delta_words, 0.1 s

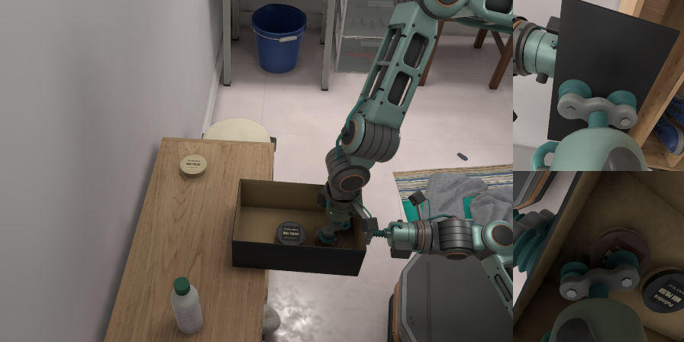R 163 848 589, 0 100 -1, -74 -1 -68, 40. L 208 829 572, -100 -2 8, -2 100 0, 0. Camera 1419, 0 75 66, 100 0 0

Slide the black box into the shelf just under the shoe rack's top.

R right 0 tipaway 0 L right 0
